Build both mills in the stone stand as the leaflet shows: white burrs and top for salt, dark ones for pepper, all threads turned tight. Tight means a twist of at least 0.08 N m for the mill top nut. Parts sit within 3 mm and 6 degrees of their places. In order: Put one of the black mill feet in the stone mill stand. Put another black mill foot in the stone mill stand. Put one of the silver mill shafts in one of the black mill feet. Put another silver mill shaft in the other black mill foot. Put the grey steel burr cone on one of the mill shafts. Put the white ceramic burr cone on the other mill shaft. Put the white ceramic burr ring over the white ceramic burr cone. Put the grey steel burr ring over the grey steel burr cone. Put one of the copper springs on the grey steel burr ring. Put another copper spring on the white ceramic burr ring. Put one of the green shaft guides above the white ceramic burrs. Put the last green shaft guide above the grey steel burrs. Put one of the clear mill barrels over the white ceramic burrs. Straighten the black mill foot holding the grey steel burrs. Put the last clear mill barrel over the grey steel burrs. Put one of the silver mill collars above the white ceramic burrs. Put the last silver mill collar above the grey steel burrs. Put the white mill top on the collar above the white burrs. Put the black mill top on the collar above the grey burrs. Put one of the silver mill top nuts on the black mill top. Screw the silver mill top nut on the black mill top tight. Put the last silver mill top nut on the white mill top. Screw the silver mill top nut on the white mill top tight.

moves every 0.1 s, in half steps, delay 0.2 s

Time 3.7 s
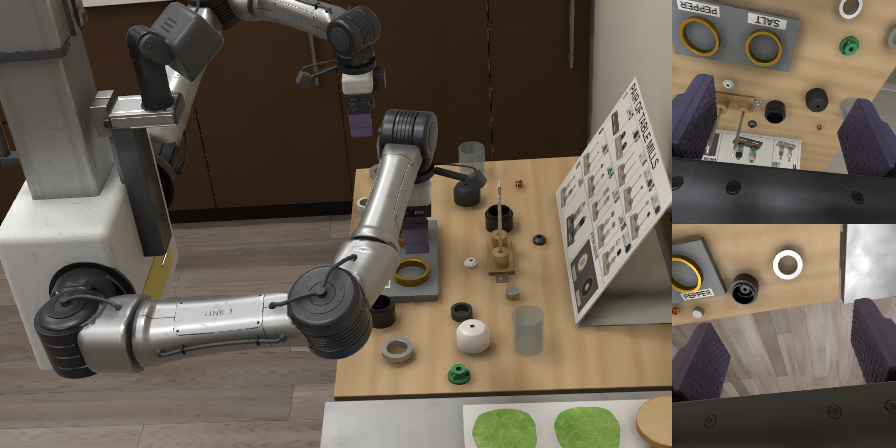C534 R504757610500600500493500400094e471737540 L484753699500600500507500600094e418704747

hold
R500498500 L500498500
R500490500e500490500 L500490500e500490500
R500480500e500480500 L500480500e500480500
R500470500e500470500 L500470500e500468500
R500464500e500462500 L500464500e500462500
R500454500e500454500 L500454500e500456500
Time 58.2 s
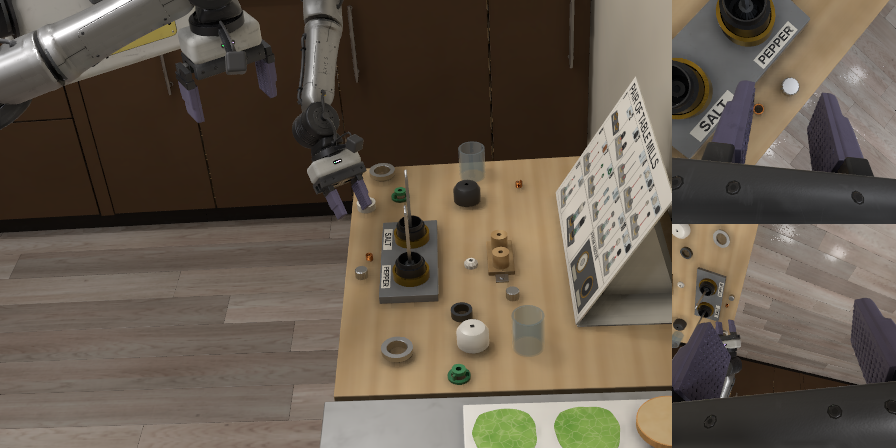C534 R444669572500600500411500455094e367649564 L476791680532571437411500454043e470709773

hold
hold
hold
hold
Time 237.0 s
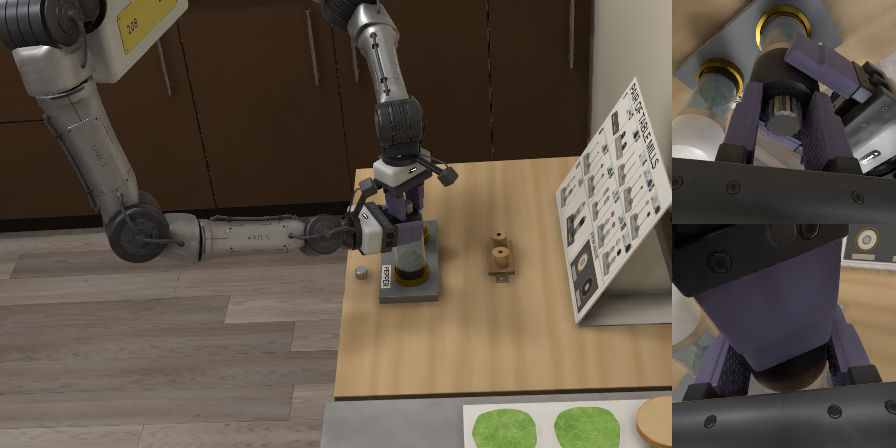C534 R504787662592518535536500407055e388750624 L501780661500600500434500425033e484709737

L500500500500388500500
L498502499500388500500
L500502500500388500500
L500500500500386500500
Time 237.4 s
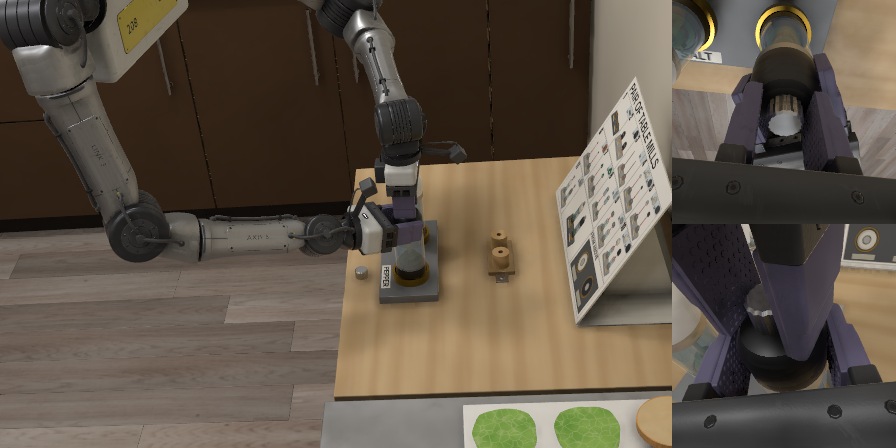C534 R504787662592518535536500407055e388750624 L500780661500600500507500400033e481714738

L500500500500386500500
L498500499500388500500
L500500500500388500500
L501500498500388500500
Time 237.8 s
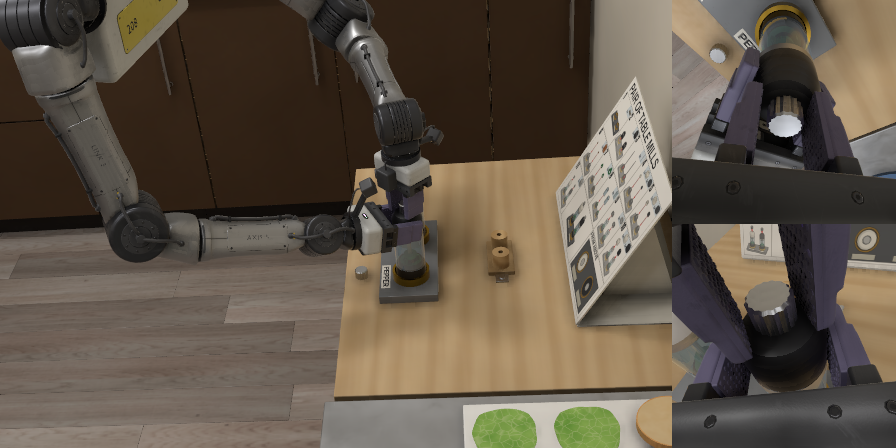C534 R504787662592518535536500407055e388750624 L500780661500600500577500436033e476720738

L500500500500388500500
L500500500500388500500e476524494
L500500500500388500500
L500500500500388500500
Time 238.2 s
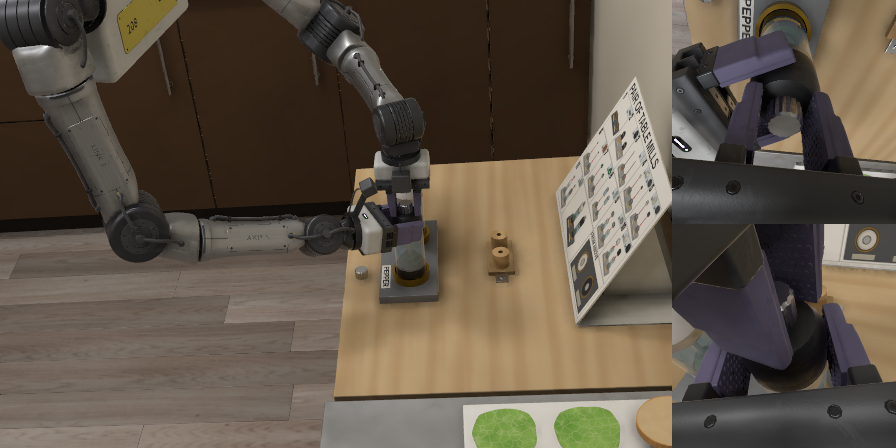C534 R504787662592518535536500407055e388750624 L501780661500600500599500510033e471725737

L498502499499388502500
L498502499500386500500
L500500500500388500500
L500500500500388500500
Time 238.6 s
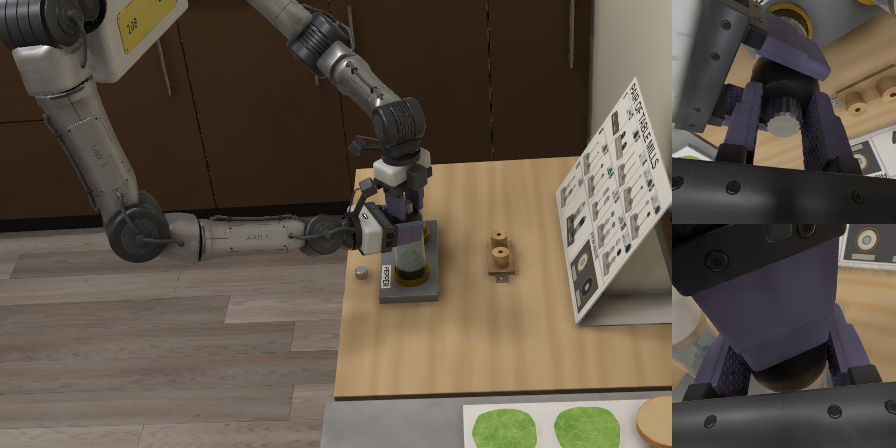C534 R504787662592518535536500407055e388750624 L501780661500600499562501579033e464731734

L500500500500388500500
L500500500500388500500e466520479
L500500500500388500500
L500500500500388500500
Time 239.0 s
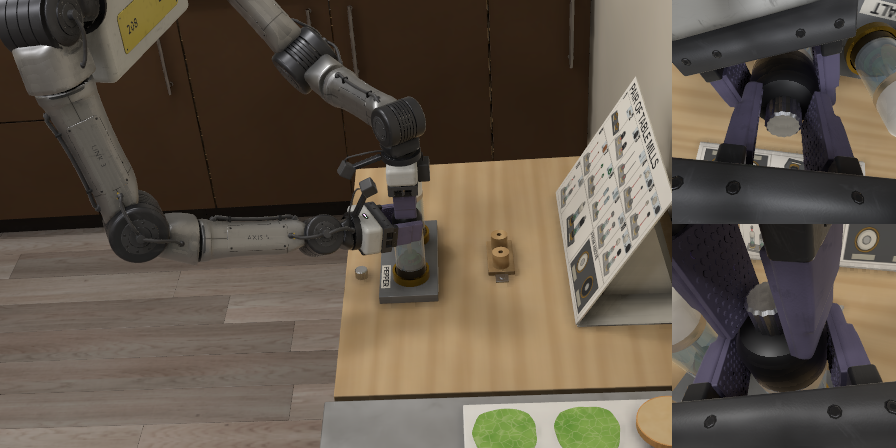C534 R504787662592517535536500407055e388750624 L501780661500600499487501599033e457736730

L498502499502388501500
L498500499502388501500
L500500500500388500500e461512468
L500500500500388500500
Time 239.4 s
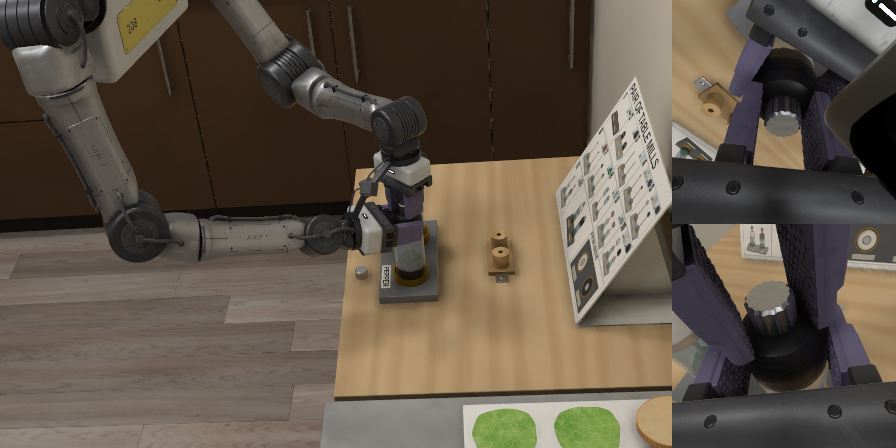C534 R504787662592518535536500407055e388750624 L500780661499600500419500559033e448739724

L500500500500388500500
L499500497500388500500
L500500500501414498500e473502471
L500500500503458499500
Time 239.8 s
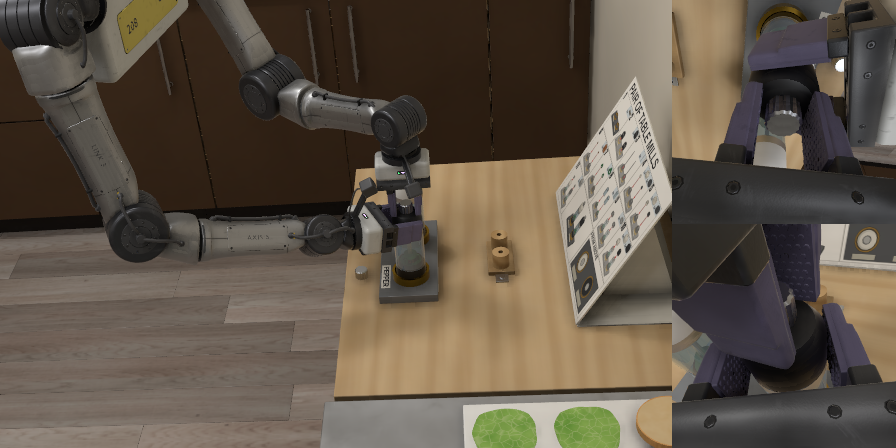C534 R504787662592517535536500407055e388750624 L501780661500600499401499484033e440741716

hold
hold
L500500500500502500467
hold
